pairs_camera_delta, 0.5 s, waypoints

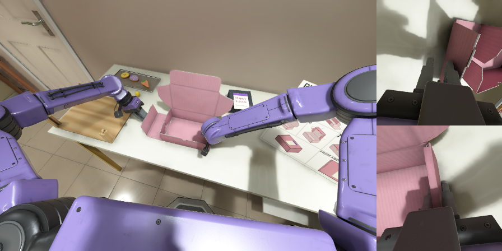R 117 39 688, 13 10 99, 97 21 -15, 13. L -219 -35 711, 43 59 68, 87 -5 -50, 24. Base. Head 7 56. Camera 618, 0 -55 -83

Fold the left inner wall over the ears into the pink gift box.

R: position x=+0 y=+1 z=+4 rotation rx=+0.5 ry=+0.2 rz=+0.2 grip=-6 | L: position x=+50 y=-8 z=-30 rotation rx=-2.1 ry=+5.7 rz=-3.9 grip=+43 | base forward=+0 left=+0 turn_left=+0.0 | head pan=-0.2 tilt=-0.1
